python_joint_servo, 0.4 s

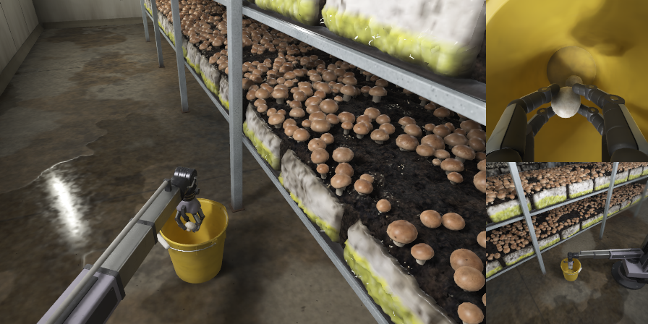R joints -9 171 171 0 -90 91, 864 122 223, 0 0 -100, 13 -99 0, 18, tips 18 -18 146, 18 16 145, -18 21 145, -18 -20 145. Torso joints 139. Camera 17 -509 1193, 76 36 -54, 42 -91 0
arm.servo_j([-0.149, 0.171, 0.171, -0.003, -1.569, 1.590])
arm.gripper.move(0.018)
arm.move_thumb(0.018, -0.018, 0.146)
arm.move_index(0.018, 0.016, 0.145)
arm.move_middle(-0.018, 0.021, 0.145)
arm.move_ring(-0.018, -0.020, 0.145)
torso.move(0.139)

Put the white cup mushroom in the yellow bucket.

arm.gripper.move(0.003)
arm.move_thumb(0.018, -0.014, 0.145)
arm.move_index(0.019, 0.014, 0.145)
arm.move_middle(-0.017, 0.018, 0.145)
torso.move(0.090)
